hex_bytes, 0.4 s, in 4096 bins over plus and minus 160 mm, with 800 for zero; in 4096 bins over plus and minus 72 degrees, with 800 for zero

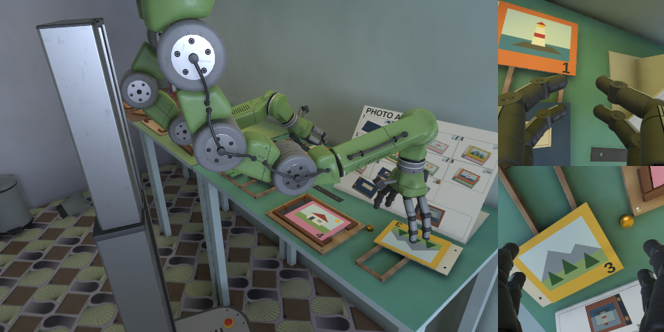R 365 532 697, 0 100 0, -25 0 97, 126, tips 18 -74 147, 18 74 146, -18 74 147, -18 -74 146. L 229 501 1114, 65 73 21, 61 -33 -72, 29, tips 18 23 146, 18 -22 146, -18 -23 146, -18 23 146. Base. Camera 611, -2 46 89, 100 5 0

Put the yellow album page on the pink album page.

6AD683847801808AF4000800800800800800800800800800800800800800800800800800800C48800800800800800800800800800800800800800800800
